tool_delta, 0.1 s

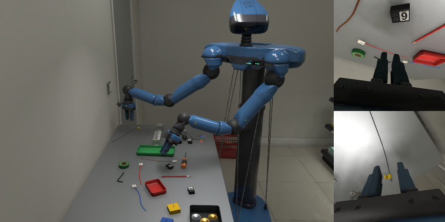R -297 750 2092, 0 100 0, -82 0 58, 34. L -34 747 1503, -54 81 -24, 42 0 -91, 13. Base. Camera 853, -1 32 95, 100 2 0

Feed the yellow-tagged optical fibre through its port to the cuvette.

R500500500 L500500500 B500495515
